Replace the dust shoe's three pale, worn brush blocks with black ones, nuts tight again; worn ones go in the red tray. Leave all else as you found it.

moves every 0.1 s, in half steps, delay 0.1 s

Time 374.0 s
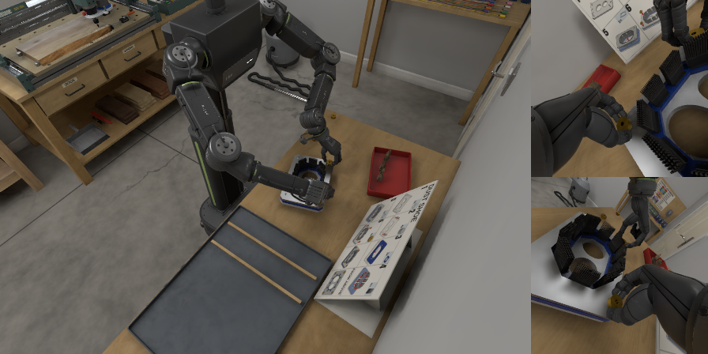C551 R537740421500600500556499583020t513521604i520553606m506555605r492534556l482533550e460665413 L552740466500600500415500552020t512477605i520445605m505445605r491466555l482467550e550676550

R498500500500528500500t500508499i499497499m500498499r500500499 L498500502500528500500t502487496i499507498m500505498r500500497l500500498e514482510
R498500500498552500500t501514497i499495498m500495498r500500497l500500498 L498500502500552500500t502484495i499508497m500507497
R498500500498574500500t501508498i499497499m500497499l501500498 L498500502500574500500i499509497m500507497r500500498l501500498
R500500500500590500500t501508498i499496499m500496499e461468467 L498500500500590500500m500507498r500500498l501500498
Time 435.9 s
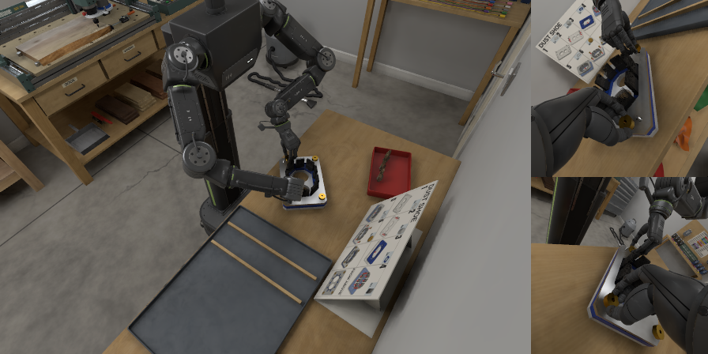C551 R510739424500600500509500600015t515524604i520553606m505548605r492536547l481535543e443668407 L511740474500600500443500582015t514475605i521445606m505449605r491464547l482465543e546681551

Rt500517495i499488496m500498500
Rt500514496i499489497m500499500
L500498502
L498492504
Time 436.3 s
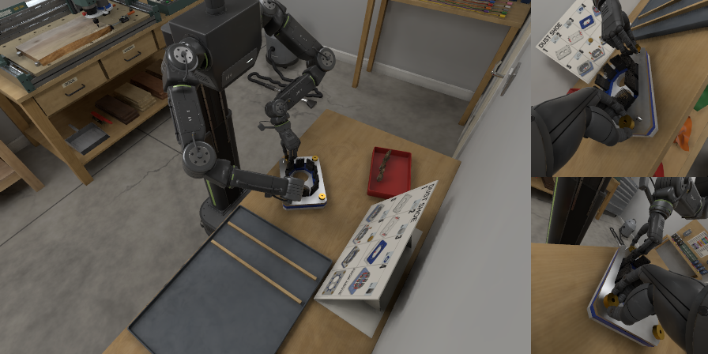C551 R510739424500600500509500600015t513524604i521553606m505549606r492536547l481535543e443668407 L511740474500600500443500582015t514475605i521445606m505449605r491464547l482465543e546681551

L498486506
Rt501515496m500498499 L496482506500502500500
Rt502517495i497488496m500497499 L494484504500508500500
Rt502519494i497487495m500496498 L494488500500522500500e518478498
